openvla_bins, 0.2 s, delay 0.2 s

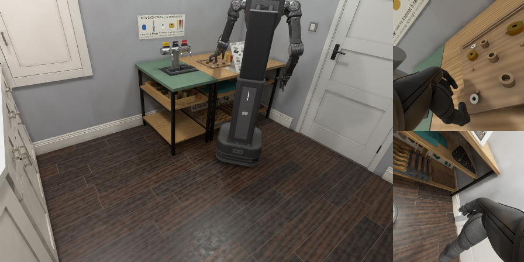R 802 -392 2132, 11 89 44, 10 -45 88, 81, tips 13 -10 103, 18 89 104, 3 90 105, -11 90 102, -24 88 86. L 171 -717 2405, -7 83 55, 82 36 -44, 19, tips 13 -17 90, 14 -61 91, 5 -37 62, -9 -34 56, -18 -33 50. Base. Camera 1515, 5 -84 -55

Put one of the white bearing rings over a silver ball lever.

128 128 128 128 128 128 255 128 128 128 128 128 128 128 128 128 128 128 128 128 128 128 128 128 128 128 128 128 61 128 128 128 128 128 128 128 128 128 128 128 128 128 128 128 128 128 128
